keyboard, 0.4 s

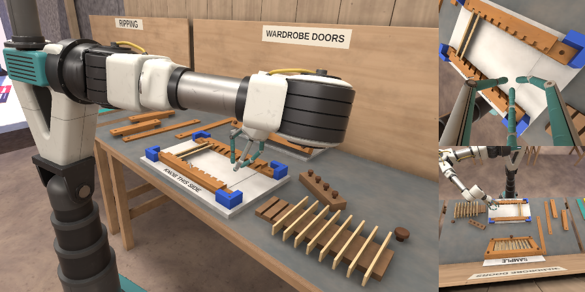R 61 464 851, -30 90 30, 65 43 -63, 21, tips 0 -17 200, 15 9 200, -14 9 200. Base. Camera 549, 0 42 91, 100 0 0

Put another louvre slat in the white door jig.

> d66 r1 s81 k8 q1 l8
